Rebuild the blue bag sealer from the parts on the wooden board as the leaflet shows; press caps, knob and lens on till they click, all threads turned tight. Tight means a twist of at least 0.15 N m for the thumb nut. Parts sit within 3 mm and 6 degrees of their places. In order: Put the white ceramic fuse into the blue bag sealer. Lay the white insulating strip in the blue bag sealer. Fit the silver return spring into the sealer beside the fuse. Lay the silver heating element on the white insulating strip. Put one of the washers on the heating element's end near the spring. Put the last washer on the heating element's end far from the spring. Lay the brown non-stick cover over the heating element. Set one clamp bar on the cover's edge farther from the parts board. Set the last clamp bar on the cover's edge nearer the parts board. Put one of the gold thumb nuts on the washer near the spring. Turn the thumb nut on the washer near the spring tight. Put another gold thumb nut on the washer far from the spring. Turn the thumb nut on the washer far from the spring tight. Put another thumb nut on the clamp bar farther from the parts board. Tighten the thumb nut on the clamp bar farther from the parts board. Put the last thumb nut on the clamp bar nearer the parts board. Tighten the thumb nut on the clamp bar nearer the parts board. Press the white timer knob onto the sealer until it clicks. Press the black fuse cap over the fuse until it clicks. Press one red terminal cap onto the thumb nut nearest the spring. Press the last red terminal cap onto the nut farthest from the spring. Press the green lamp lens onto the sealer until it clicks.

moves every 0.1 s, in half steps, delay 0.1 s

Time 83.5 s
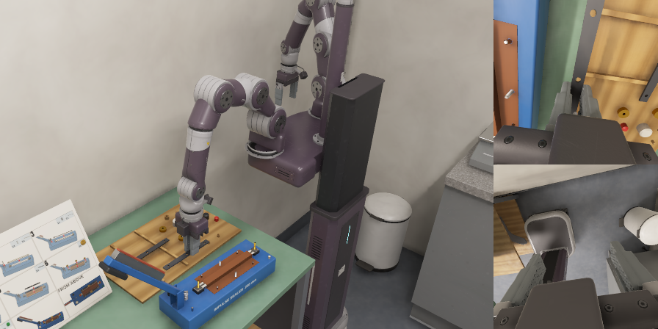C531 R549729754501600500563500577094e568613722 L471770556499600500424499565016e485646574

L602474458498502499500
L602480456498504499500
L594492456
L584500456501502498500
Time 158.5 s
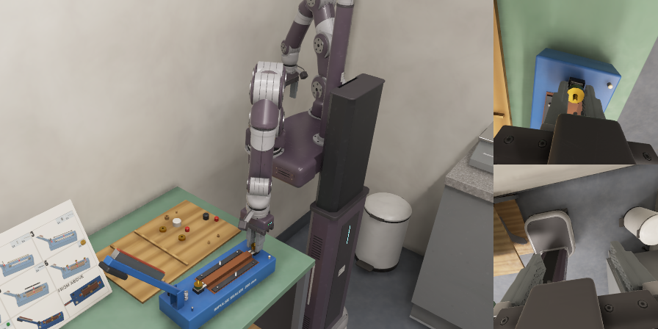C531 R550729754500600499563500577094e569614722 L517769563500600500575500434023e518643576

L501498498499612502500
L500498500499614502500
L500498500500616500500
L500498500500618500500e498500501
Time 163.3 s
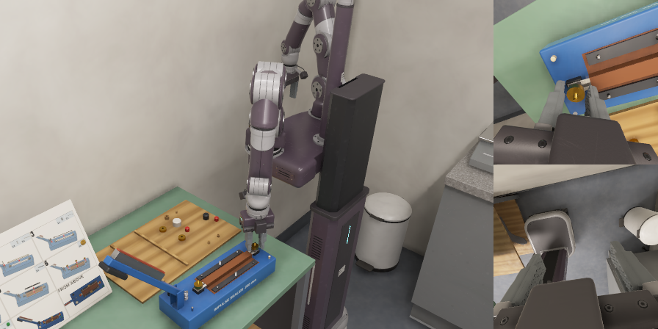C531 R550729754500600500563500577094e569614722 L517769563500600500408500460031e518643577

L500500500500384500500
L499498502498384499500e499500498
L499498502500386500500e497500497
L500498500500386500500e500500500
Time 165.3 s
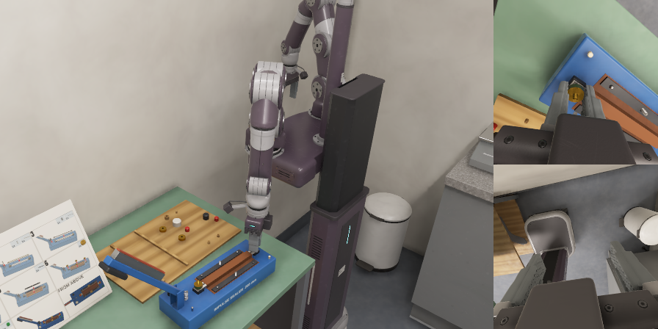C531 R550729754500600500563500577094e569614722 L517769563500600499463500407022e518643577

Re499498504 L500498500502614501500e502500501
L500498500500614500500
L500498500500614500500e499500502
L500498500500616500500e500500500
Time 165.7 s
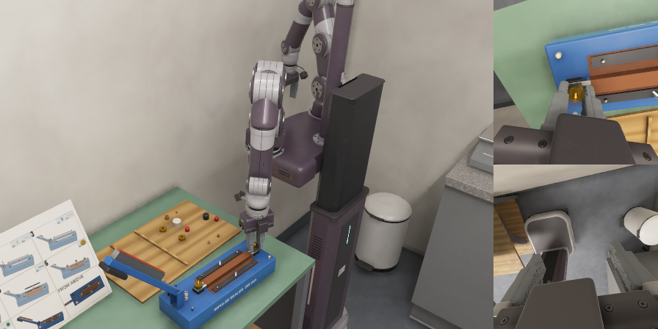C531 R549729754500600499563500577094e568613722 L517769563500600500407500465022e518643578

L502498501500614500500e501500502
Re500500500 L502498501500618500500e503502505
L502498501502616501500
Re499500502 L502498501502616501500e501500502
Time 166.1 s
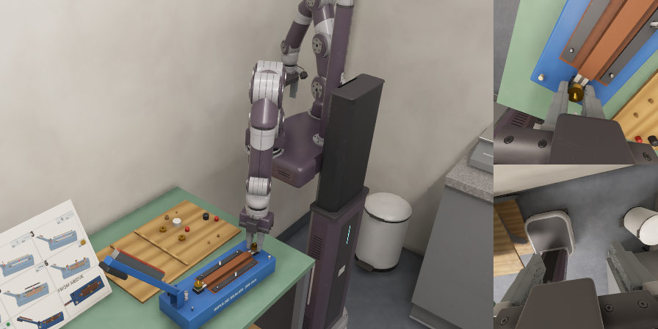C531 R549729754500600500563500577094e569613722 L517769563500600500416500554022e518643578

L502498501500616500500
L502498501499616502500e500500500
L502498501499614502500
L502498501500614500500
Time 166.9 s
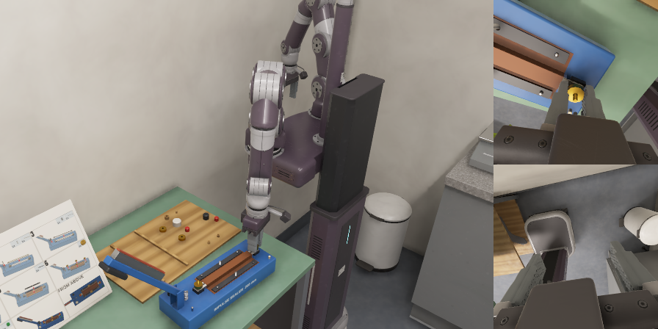C531 R549729754500600500563500577094e568613722 L517769563500600500554500584022e518643578

L502498501499614502500
L502498501499608502500
L502498501500568500500
hold
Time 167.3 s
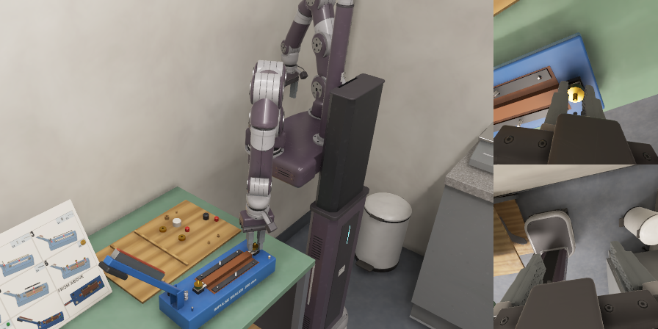C531 R549729754500600500563500577094e568613722 L517769563500600500598500521022e519644578

L500498500498504499500
hold
hold
L502498501500496500510
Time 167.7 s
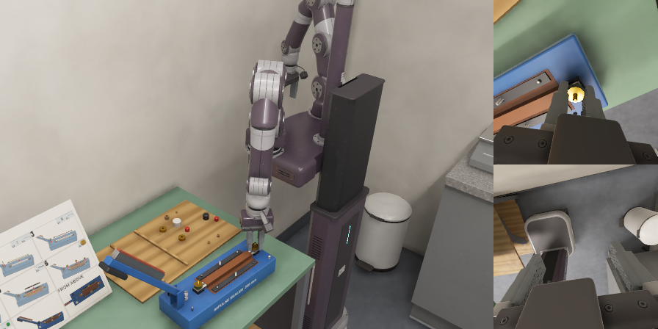C531 R550729754500600500563500577094e568613722 L517769563500600500599500517022e518644578

L502498501500486500509
L502498501500448500500
L500500500500410500500
L499500502500390500500
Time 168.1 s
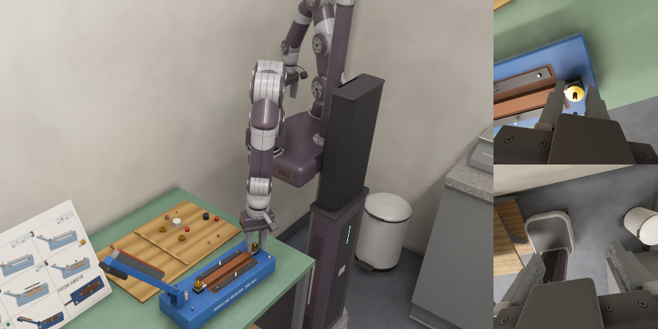C531 R550729754500600500563500577094e568613722 L517769562500600500591500541031e519643578

L499500502500386500500
L500498500500384500500e499500496
L500498500501384498500e500500500
L499498502501384498500
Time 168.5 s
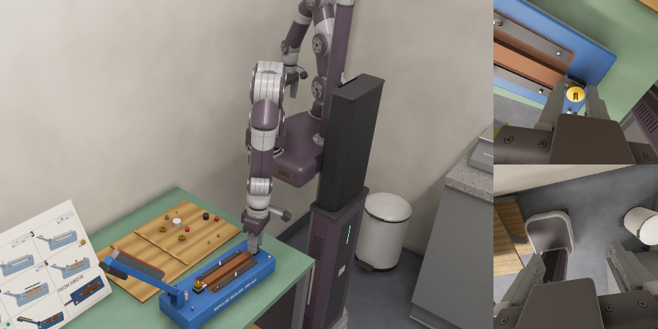C531 R550729754500600500563500577094e568613722 L517769562500600500532500595031e519643577

L499500502500384500500
L499500502500384500500
L502498501500384500500e500500494
L500498500500384500500
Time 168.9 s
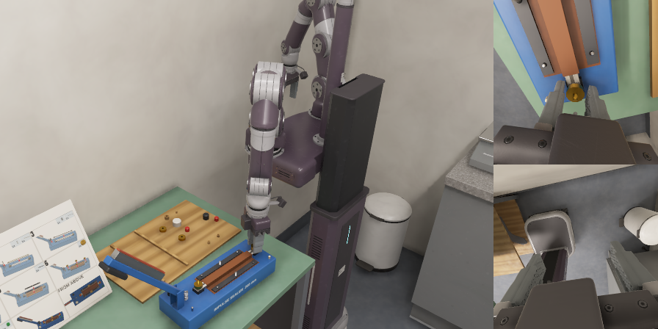C531 R550729754500600499563500577094e569613722 L517769563500600500451500587031e518643577

L500498500500384500500e499500498
L499498502500384500500e498500499
L499498502500384500500e498500499
L499498502500384500500e501500498
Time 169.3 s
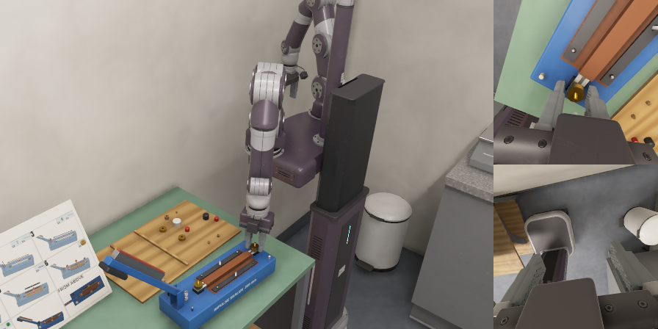C531 R550729754500600500563500577094e569614722 L517769563500600499402500522031e518643576

L500500500500386500500e499502504
Re502504499 L500500500500384500500e501504511
L500498500500386500500e500502506
L500496500500384500500e498500499
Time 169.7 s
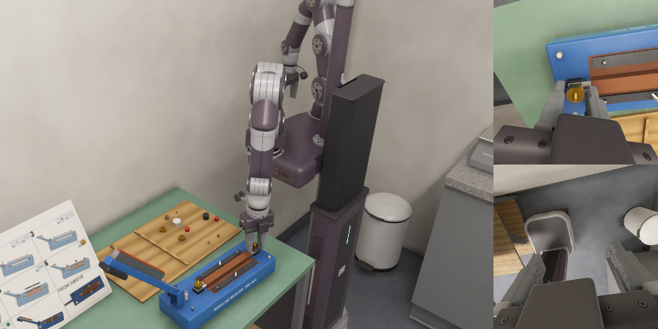C531 R550729754500600499563500577094e569614722 L517769562500600500418500442031e518643577

L500498500500384500500e499500498
L500500500500384500500e500500500
L499500502500384500500
L499498502500384500500e497500495
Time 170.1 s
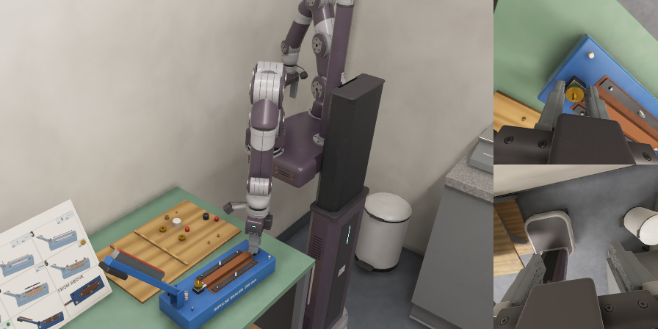C531 R550729754500600499563500577094e568613722 L517769562500600500488500401031e518643577

L499498502500386500500e499500498
L502498501500384500500e500500500
L502498501501392498495e501500498
L499498502501428498500
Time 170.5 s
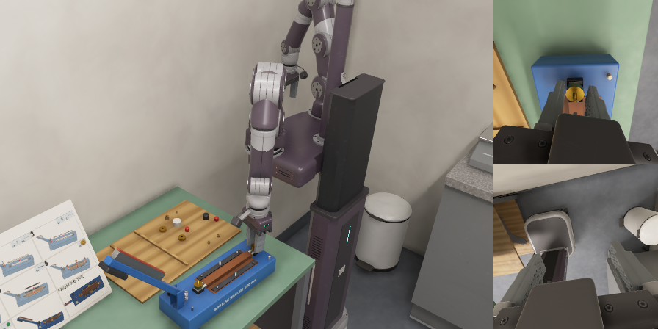C531 R550729754500600500563500577094e568613722 L517769562500600500566500424031e518643576

L499500502500468500495
L500500500500498500495
L500498500500518500495
L500498500500556500500
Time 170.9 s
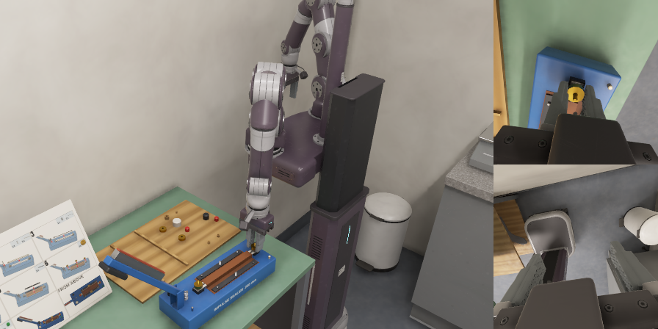C531 R549729754500600499563500577094e568613722 L517769563500600500579500439023e518643576

L500498500499594502500e500500500
L500498500499612502495
Re500502500 L500498500500616500500e500502506
L500498500500616500500e499502504
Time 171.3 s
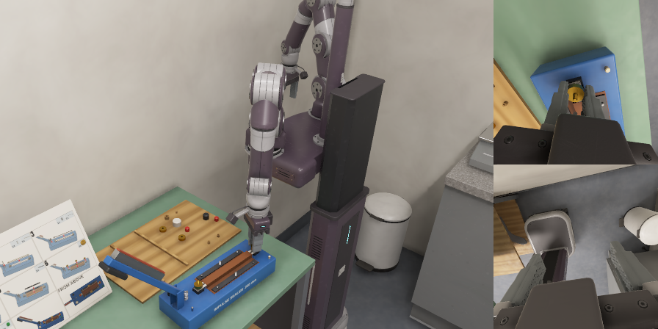C531 R550729754500600500563500577094e569614722 L517769563500600500525500403022e518643575

L500498500499614502500e499500502
L500498500499614502500
L500498500500616500500e499500502
Re501502498 L500498500500616500500e500502506
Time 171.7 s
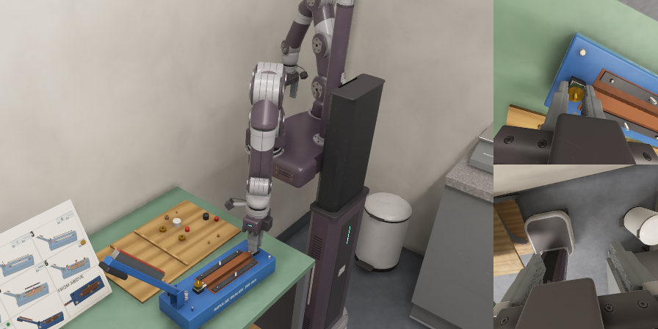C531 R550729754500600500563500577094e569613722 L517769563500600500437500422022e518643576

L500498500500616500500
Re499500502 L500498500500614500500e501500502
L500498500500616500500e499500502
L500498500500616500500e499500502
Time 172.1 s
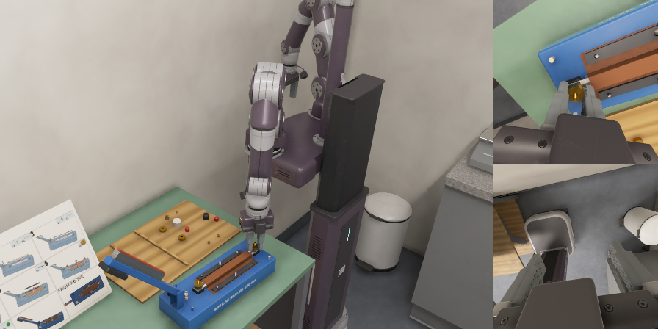C531 R549729754500600500563500577094e569614722 L517769563500600500401500484022e518643576

L500498500500616500500e500500500
L500498500500616500500e501500502
L502498501502616501500e501502502
L502498501502616501500
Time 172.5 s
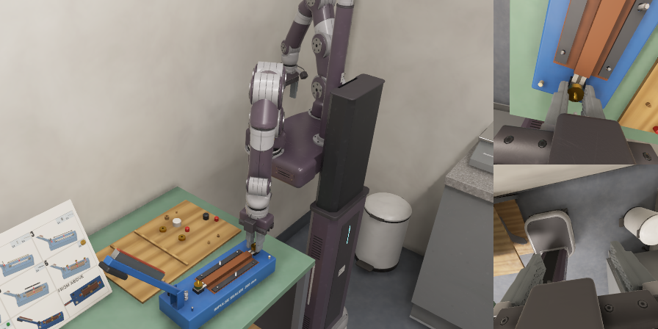C531 R549729754500600499563500577094e569613722 L517769563500600499422501563022e518643577

Re499500502 L502498501500616500500e501500502
L502498501499614502500e501502504
L502498501499616502500
L502498501500614500500
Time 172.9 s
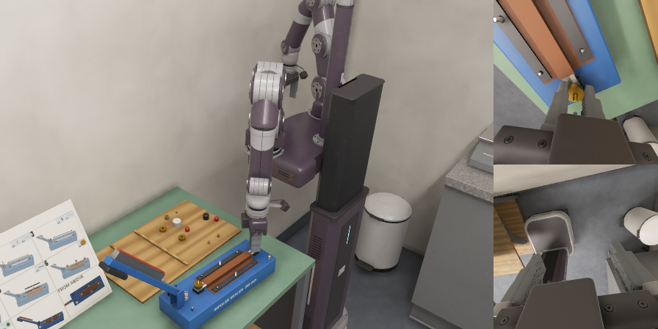C531 R549729754500600500563500577094e569613722 L517769563500600500495500600022e518643577

Re499500502 L502498501500616500500e499500504
L502498501500614500500
L502498501500614500500
L502498501500614500500e499500502
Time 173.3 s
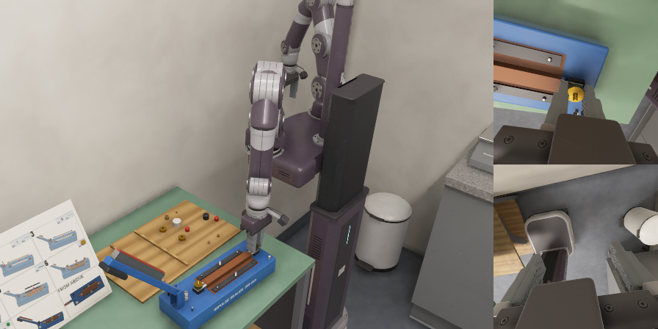C531 R549729754500600499563500577094e568613722 L517769563500600500570500571022e518643578

L500498500500608500500
L500498500499568502500
L500498500499528502500
hold
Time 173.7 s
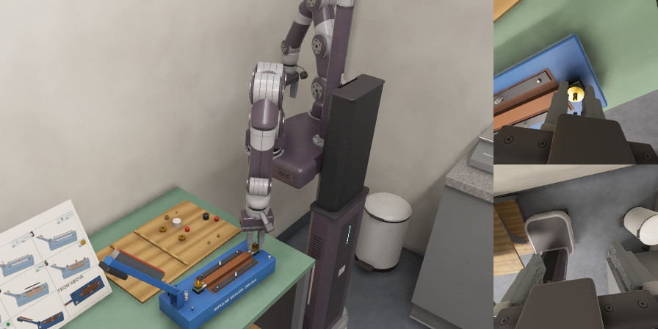C531 R550729754500600500563500577094e569614721 L517769563500600500598500517022e518643577

hold
L500498500500496500510
L500498500500484500509
Re499500502 L502500501500448500500e500502506
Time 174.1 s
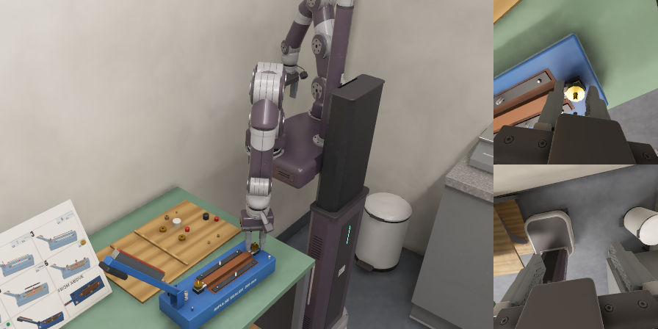C531 R550729754500600499563500577094e569614722 L517769562500600500598500518032e518643577

L501500502500410500500
L499498502501388498500
L499498502501384498500
Re499500502 L500500500500384500500e499500502
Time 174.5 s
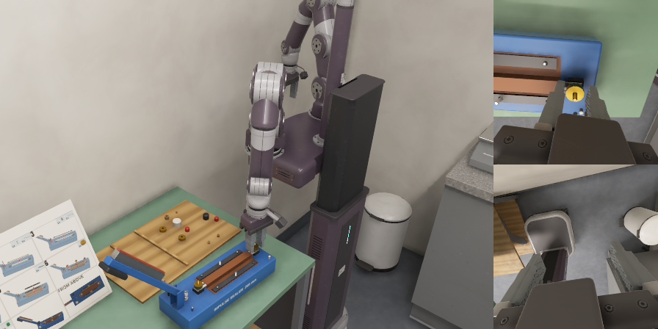C531 R550729754500600499563500577094e569614722 L517769563500600500568500573031e518643577

L500500500500382500500
Re499500502 L500498500500386500500e500500500
L499498502500384500500
L499498502501386498500e499500498
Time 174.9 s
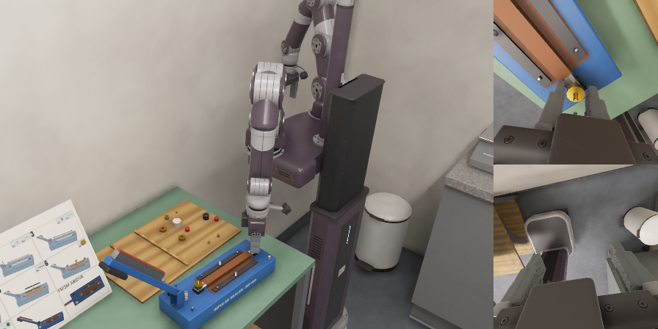C531 R550729754500600499563500577094e569614722 L517769562500600500490500600031e518643577

L500500500501386498500
L500500500500384500500
L501498502500384500500e499500496
L501498502500384500500
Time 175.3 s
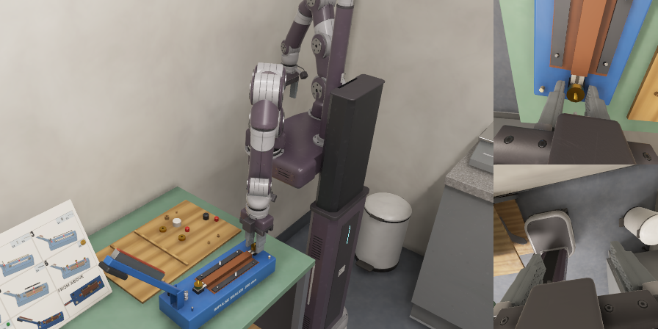C531 R549729754500600500563500577094e569614722 L517769562500600500420500560031e518643576

L500498500500384500500e499500498
Re500502500 L500498500500386500500e501502511
L500498500500384500500e499502512
L500498500500386500500e499502504
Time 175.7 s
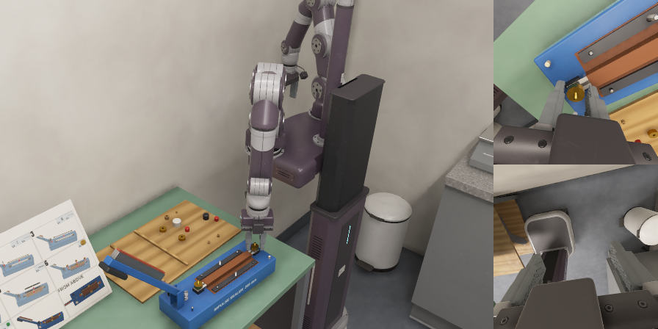C531 R550729754500600500563500577094e569613722 L517769562500600500405500470031e518643577

L499500502500386500500e498500499
L500498500500384500500e499500498
L500498500500384500500e499498498
L500498500500386500500e498500499
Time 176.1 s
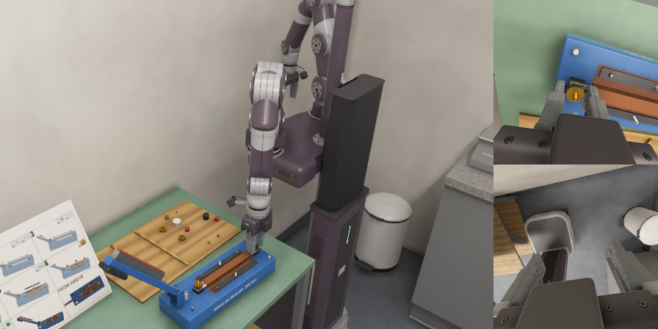C531 R550729754500600500563500577094e568613722 L517769562500600500458500409031e518643576

L499500502500384500500e498500499
L499500502500384500500e498500499
L499498502501384498500e500500500
L500498500501386498500
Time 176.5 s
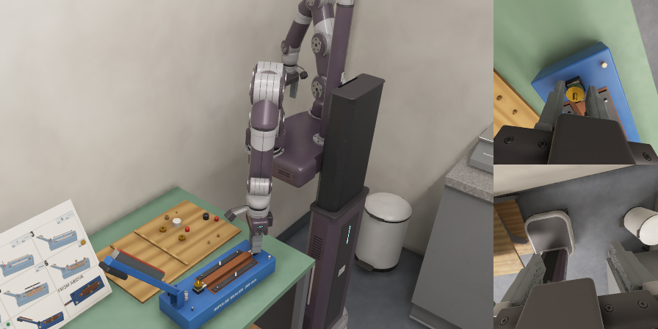C531 R550729754500600499563500577094e568613722 L517769563500600500539500408031e518643576

L500498500500392500493
L500500500500428500500
L502498501500468500493
L499498502500498500500
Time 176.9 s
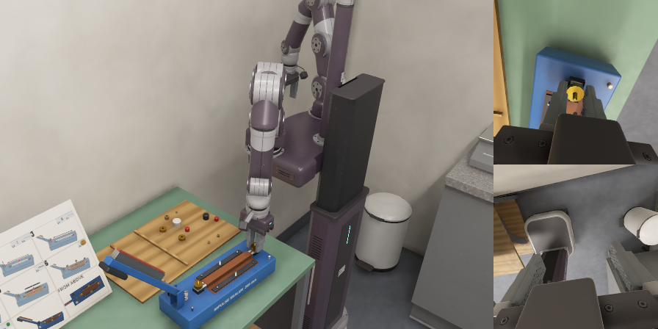C531 R550729754500600499563500577094e568613722 L517769563500600500581500441023e518643575

L500498500498518499500
L500498500498558499500
L500498500500594500493e499500498
L500498500500612500504e500500500
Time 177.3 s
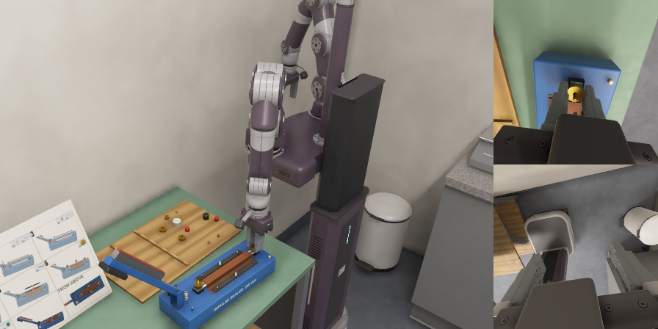C531 R550729754500600500563500577094e568613722 L517769563500600500562500422022e518643575

L500498500500614500500e499500502
L500498500499612502500e499500502
L500498500499614502500
Re499500502 L500498500500614500500e501500504
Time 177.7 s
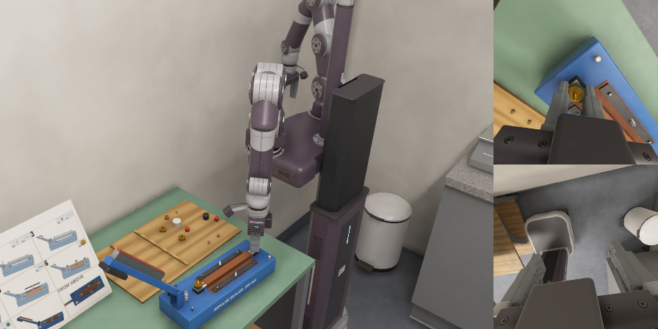C531 R550729754500600500563500577094e568613722 L517769563500600499485499401022e518643576

L500498500500612500500e503502505
L500498500500614500500e501502502
L500498500500614500500e499500502
L500498500500614500500e499500502
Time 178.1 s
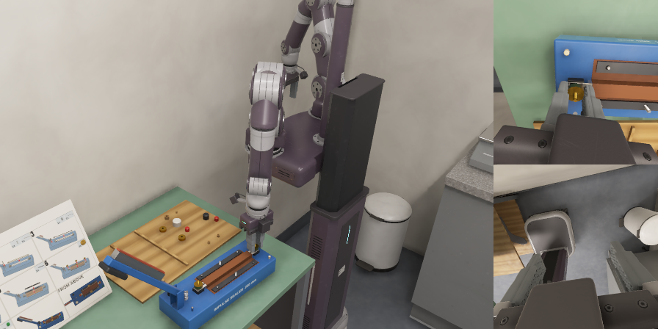C531 R550729754500600499563500577094e568613722 L517769563500600499417500444022e518643576

L500498500502614501500e499500502
L500498500502614501500
Re499500502 L500498500500612500500e501500504
L500498500499614502500e501500504
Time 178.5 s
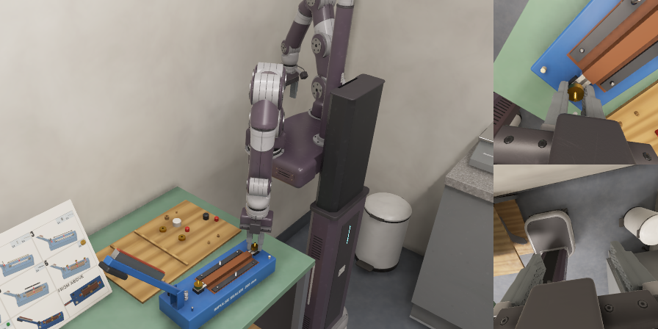C531 R550729754500600500563500577094e568613722 L517769563500600500403500523022e518643576

L500498500499614502500
L500498500500614500500
L500498500500614500500e499500504
L500498500499614502500
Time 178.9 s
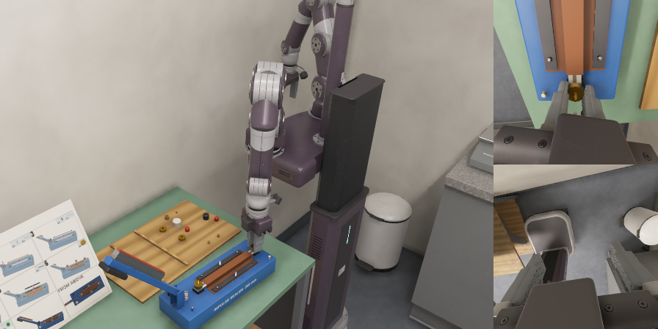C531 R549729754500600499563500577094e568613722 L517769563500600500450500587022e518643576

L500498500499610502500
L500498500500592500500
L500498500498570499500
L500498500498540499500
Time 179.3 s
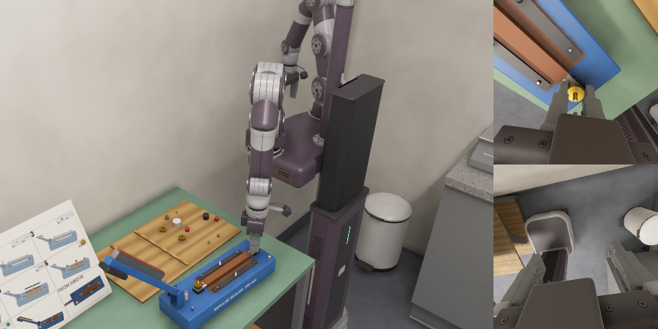C531 R550729754500600500563500577094e569613722 L517769563500600500518500598023e518643577

L502498501500516500504
hold
hold
hold
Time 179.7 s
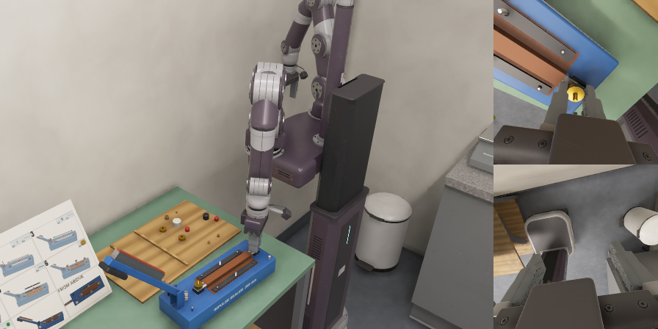C531 R549729754500600500563500577094e569613722 L517769563500600500530500595023e518643576

hold
Re499500502 L500500500500524500500e500502508
L500500500500544500500
L500498500500536500500
hold
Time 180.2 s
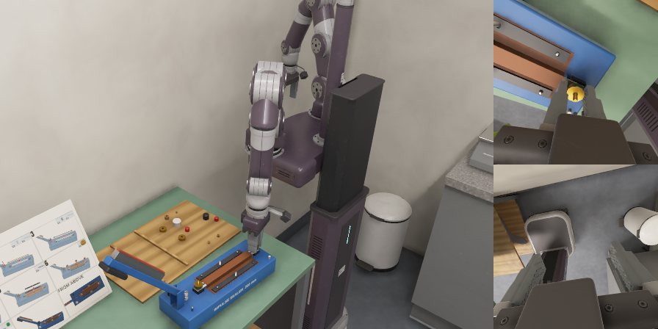C531 R550729754500600499563500577094e568613722 L517769563500600500548500588024e518644577

hold
hold
L500498500500524500500
L500498500500544500500
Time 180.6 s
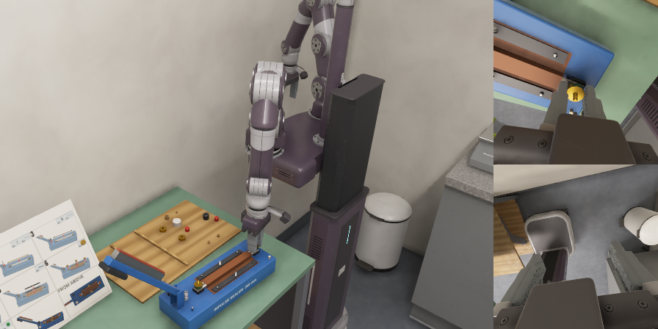C531 R550729754500600499563500577094e568613722 L517769563500600500554500584024e518644577

L500498500500536500500
hold
hold
hold
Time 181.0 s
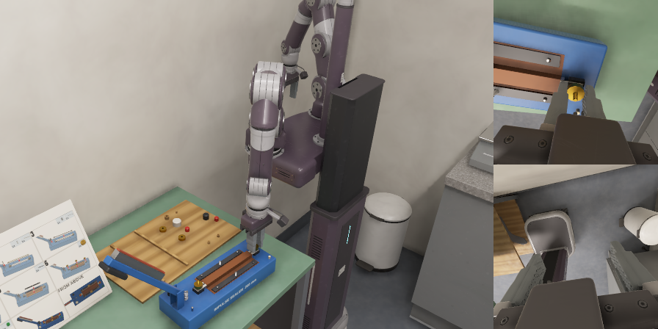C531 R550729754500600500563500577094e568613722 L517769562500600500567500575023e518643577

L499500502499522502500
L499500502499542502500
L500498500500534500500
hold
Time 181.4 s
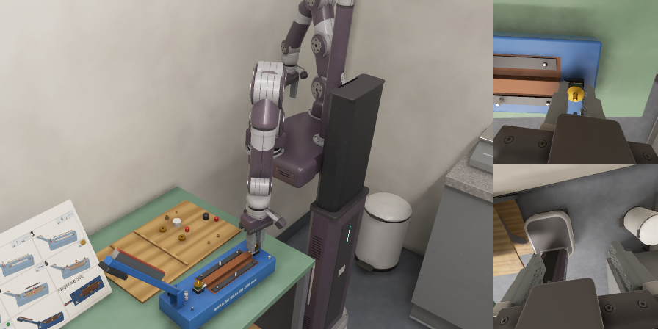C531 R550729754500600500563500577094e568613722 L517769562500600500579500562023e519643577

hold
hold
L499498502500524500504
L499498502500544500500
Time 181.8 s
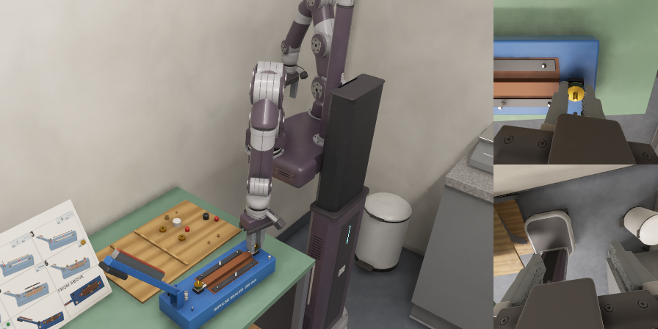C531 R550729754500600500563500577094e568613722 L517769562500600500581500559023e518643577

L499498502500536500500
L500500500500516500504
hold
hold
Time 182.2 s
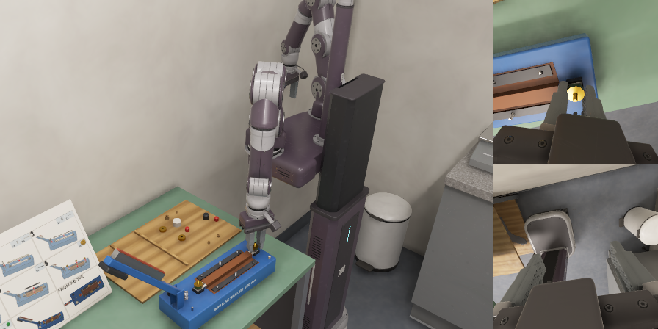C531 R550729754500600499563500577094e568613722 L517769563500600500591500542024e518643577

hold
hold
L500500500498502499510
L500500500498502499507
hold
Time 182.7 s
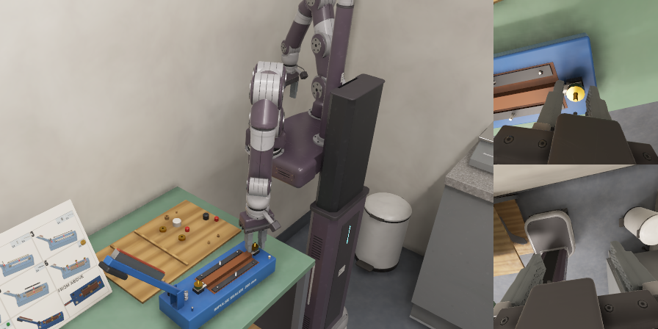C531 R550729754500600500563500577094e568613722 L517769562500600500591500542032e518644577

hold
L501486502
L501466502
L492456506500494500500
